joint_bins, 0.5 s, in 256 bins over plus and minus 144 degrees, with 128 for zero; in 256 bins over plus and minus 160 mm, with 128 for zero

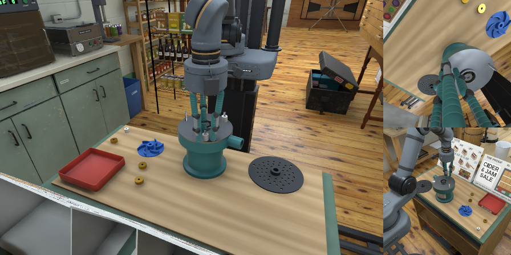R joints -8 0 31 101 -15 57 -7, 585 82 991, 0 0 -100, 0 -100 0, 29. Torso joints 807. Base. Camera 1078 255 1334, -78 -34 -52, -38 92 -2

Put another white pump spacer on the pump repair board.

128 128 128 128 128 128 128 24 128 128 128 128
